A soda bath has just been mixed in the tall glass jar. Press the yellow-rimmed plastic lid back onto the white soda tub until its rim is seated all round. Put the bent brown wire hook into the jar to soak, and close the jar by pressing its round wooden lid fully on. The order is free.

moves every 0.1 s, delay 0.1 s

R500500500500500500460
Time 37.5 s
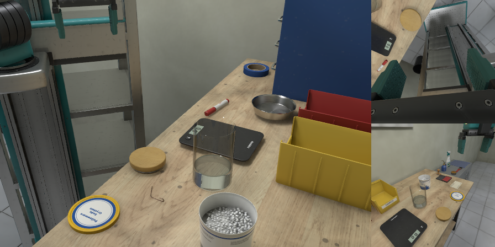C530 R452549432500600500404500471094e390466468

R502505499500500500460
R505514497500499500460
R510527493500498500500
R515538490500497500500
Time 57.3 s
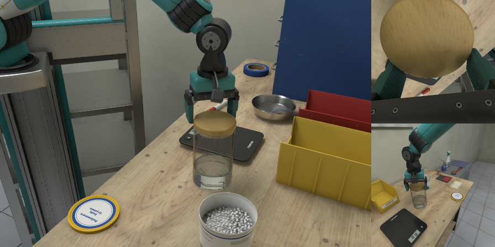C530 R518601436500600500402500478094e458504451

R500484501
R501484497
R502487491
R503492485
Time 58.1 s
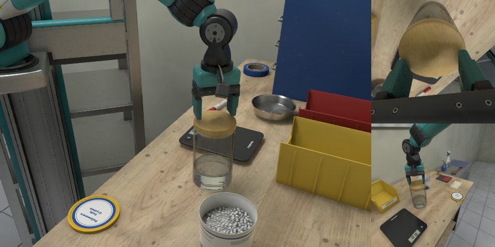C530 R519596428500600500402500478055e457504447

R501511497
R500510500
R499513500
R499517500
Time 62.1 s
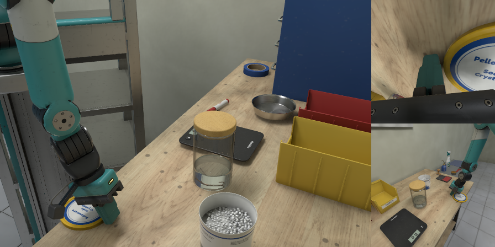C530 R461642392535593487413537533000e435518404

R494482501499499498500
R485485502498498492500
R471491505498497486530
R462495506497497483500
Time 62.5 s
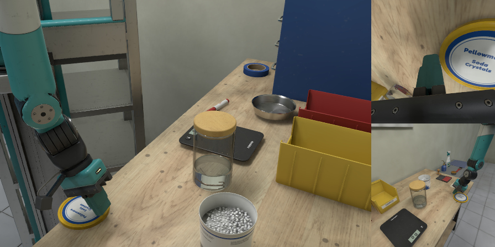C530 R453636394546588486417548530006e423515399

R463495508495497482500
R465496510495497482500
R465495512495496482500
R465495513494496482500
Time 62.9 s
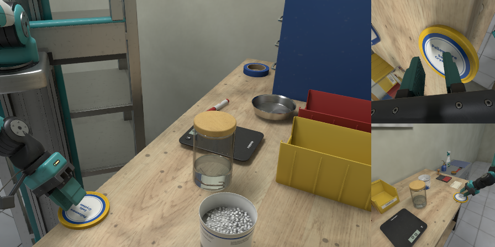C530 R438634398567572483431569522030e390529385

R468496514493497482500
R475500512493498483500
R483505509494498484500
R491510506495499485500
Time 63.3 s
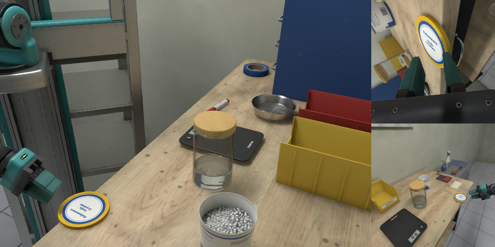C530 R427633403583551480450586512030e357549387

R496513503496499486500
R498515501497500487500
R497515500497500487500
R497513500498500489500
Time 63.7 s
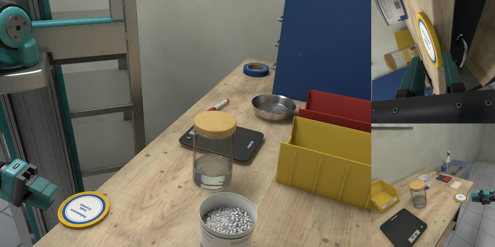C530 R425639404592532478469595507030e347566392

R498509501498500492500
R499505501499500495500
hold
R500500500500500500500
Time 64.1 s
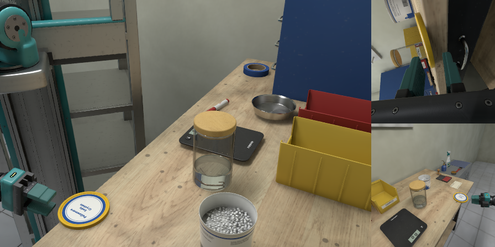C530 R424642404595524478477597506030e345573395

hold
R501500500
R506500499
R511500499
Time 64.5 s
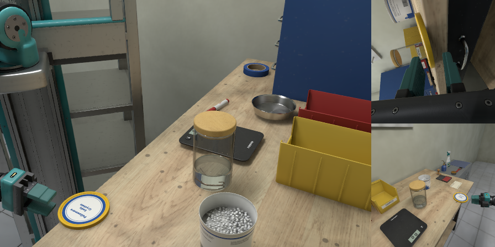C530 R425642404594524477477597506030e346573394

R515500498
R516500497
R514499497
R511499498
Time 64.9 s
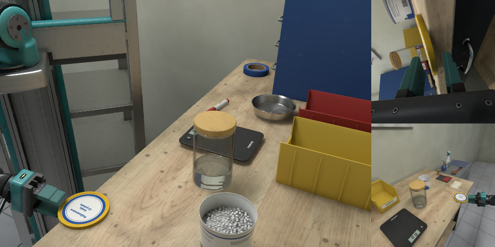C530 R432642403594524478476597506030e355574390

R506500499
hold
R500500500
R500500500500500500470
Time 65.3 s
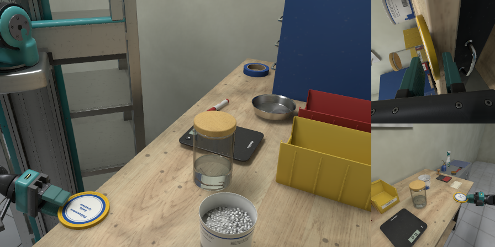C530 R433642402594524477477597506030e357574389

hold
hold
hold
hold
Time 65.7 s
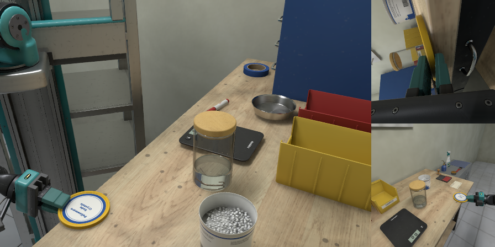C530 R433642402595524477477597506011e357575389

hold
R504494494
R508486486500500502500
R514477477500500503500
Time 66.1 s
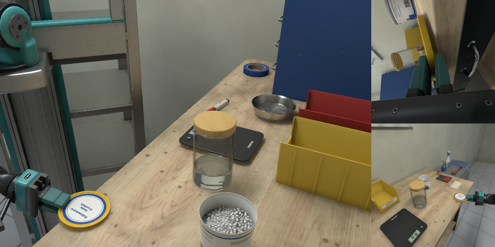C530 R435639399595524478477597505010e360571387

R518470472501501503500
R523466470501501502500
R527465471501502502500
R531468475501504503500
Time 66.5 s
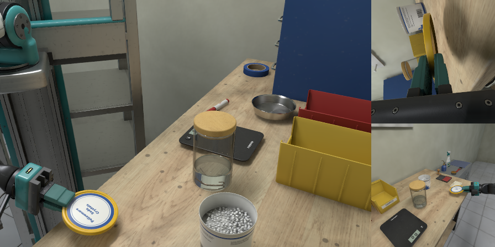C530 R444625387593528477473596507009e377551382

R535470479501505503500
R540472483501505503500
R542474487501506503500
R545476490500507502500
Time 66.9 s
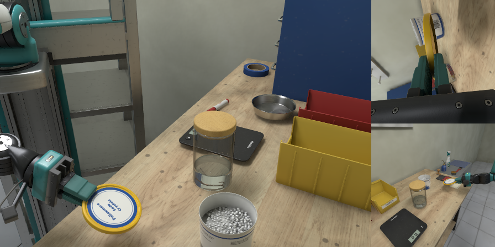C530 R461613379590533470469594511009e399533384

R546480492500507501500
R549484494499507501500
R551488496499507500500
R551494498498507498500
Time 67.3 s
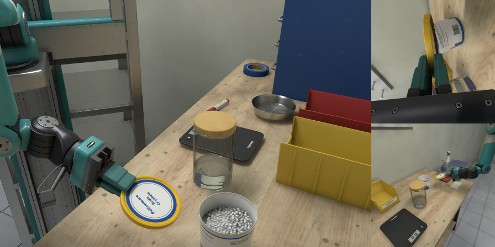C530 R482606377586534461469594514009e421522394

R551499500497507496500
R549505503497507495500
R548508505497507494500
R538508505497505495500
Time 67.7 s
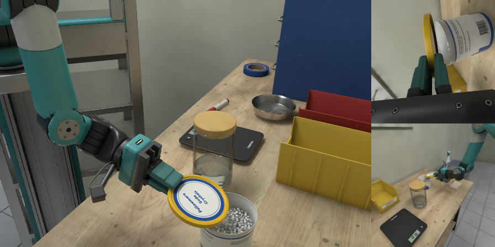C530 R504606378584525451478597512009e441523406

R525506504498504496500
R512505502
hold
hold
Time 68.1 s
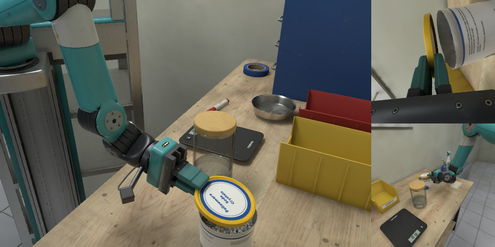C530 R511608379583521448482598511009e448524412

hold
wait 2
R499504500
R499507500
R499508499
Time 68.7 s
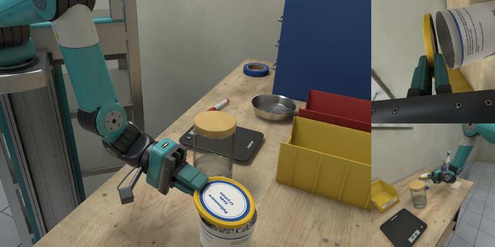C530 R511609379583521448482598511009e448526412

R499507500500500500540
R500505500500500500540
R500503500500500500540
R500500500500500500524
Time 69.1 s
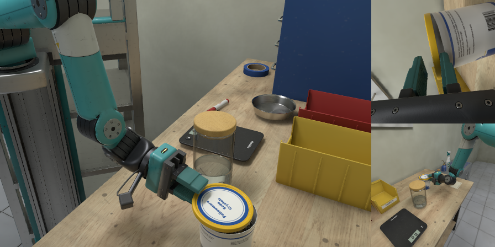C530 R511612379583521448482598511045e449528411

hold
hold
R499500500
R495499503
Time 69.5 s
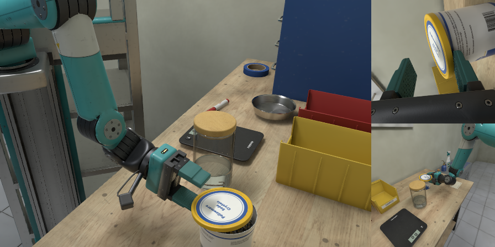C530 R510612379583521448482598511058e448528411

R491498505
R494493503
R500490500
R506493498
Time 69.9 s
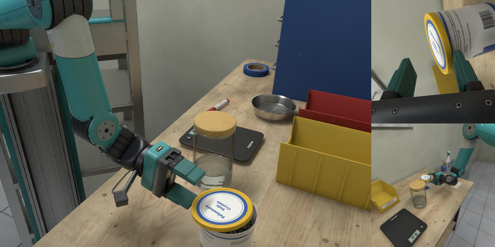C530 R508610380583521448482598511058e447526410

R508498496
R508499495
R505500496
R503500498
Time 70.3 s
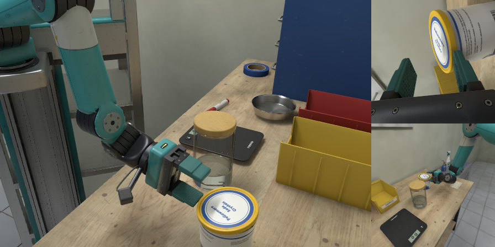C530 R511608378583521448482598511058e448525412

hold
R500495501501500502500
R499491501503500504500
R499489501504500507500
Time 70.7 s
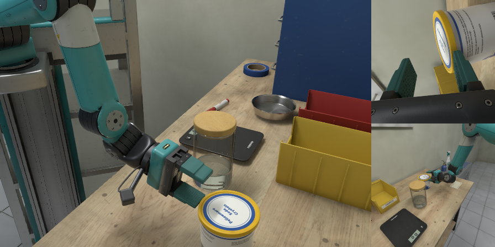C530 R511607378582523448480597512058e448521414

R501492499505500509500
R510498494507500510500
R518507488508500512460
R522511486508500513460
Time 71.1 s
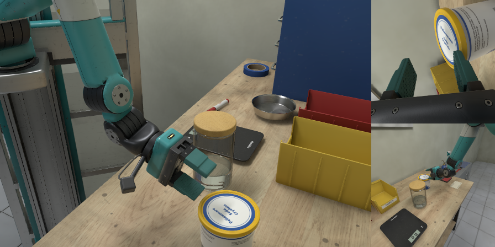C530 R514605376578539451467592521058e449515418

R521511487507500512460
R517509490506500510465
R512506493505500507500
R506502497502500504500
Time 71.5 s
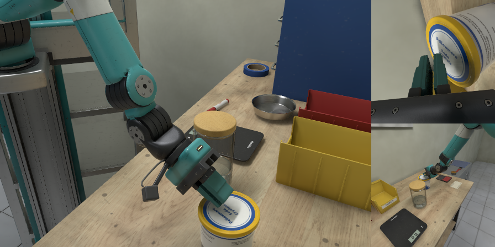C530 R522610371571555456453583529000e451518419

R502501499
hold
hold
R499505501
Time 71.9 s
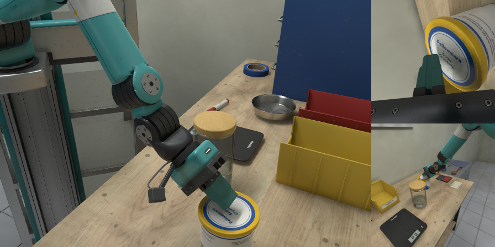C530 R523610371569557457451582530000e451518419

R500511501
R500512500
R500508500
R500509500
